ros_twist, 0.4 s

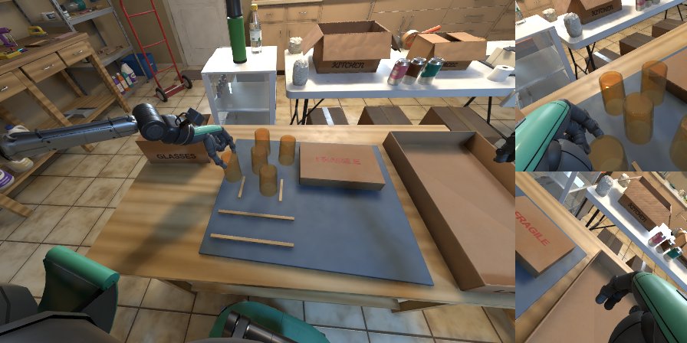R 502 -326 205, 0 0 -100, 93 37 0, 60, tips 15 9 124, 23 84 125, 7 85 125, -10 40 66, -21 39 60. L 482 261 96, 0 -41 -91, -100 0 0, 31, tips 15 -15 125, 15 -78 125, 6 -43 74, -10 -40 66, -21 -39 59. Base. Head 20 40. Camera 151 29 474, 60 26 -75, 34 -94 -6

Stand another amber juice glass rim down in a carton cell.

right_twist: {linear: {x: 0.000, y: 0.000, z: 0.000}, angular: {x: 0.00, y: 0.00, z: 0.00}}
right_gripper: {position: 0.060}
right_thumb: {thumb_x: 0.000, thumb_y: 0.000, thumb_z: 0.000}
right_index: {index_x: 0.000, index_y: 0.000, index_z: 0.000}
right_middle: {middle_x: 0.000, middle_y: 0.000, middle_z: 0.000}
right_ring: {ring_x: 0.000, ring_y: 0.000, ring_z: 0.000}
right_little: {little_x: 0.000, little_y: 0.000, little_z: 0.000}
left_twist: {linear: {x: 0.000, y: 0.000, z: 0.000}, angular: {x: 0.00, y: 0.00, z: 0.00}}
left_gripper: {position: 0.014}
left_thumb: {thumb_x: 0.002, thumb_y: -0.016, thumb_z: -0.002}
left_index: {index_x: 0.002, index_y: 0.018, index_z: -0.002}
left_middle: {middle_x: 0.000, middle_y: 0.000, middle_z: -0.005}
left_ring: {ring_x: 0.000, ring_y: 0.000, ring_z: -0.005}
left_little: {little_x: -0.001, little_y: 0.000, little_z: -0.005}
cmd_vel: {linear: {x: 0.000, y: 0.000}, angular: {z: 0.000}}
head: {pan: 0.00, tilt: 0.00}
